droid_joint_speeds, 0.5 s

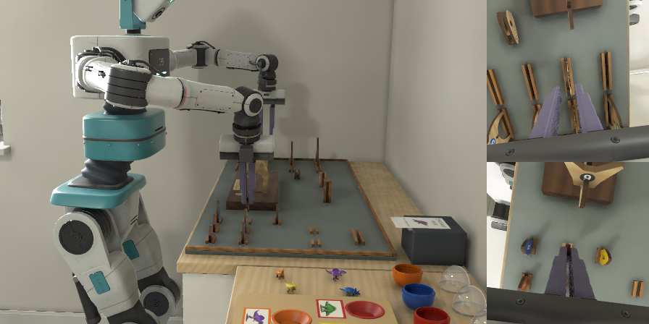R joints 86 60 -97 108 -84 71 -48, 429 -222 76, -1 26 -97, 100 7 0, 5. L joints 106 77 -109 106 -87 86 -57, 409 412 128, 0 0 -100, -100 -7 0, 24. Torso joints 362. Base. Camera 612 -1636 466, -13 97 -20, 99 14 1

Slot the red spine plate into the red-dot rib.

[0.33, -0.18, 0.21, 0.05, 0.28, 0.36, 0.30, 1.00, 0.00, 0.00, 0.00, 0.00, 0.00, 0.00, 0.00, 0.82, -0.002, 0.000, 0.000, 0.000]
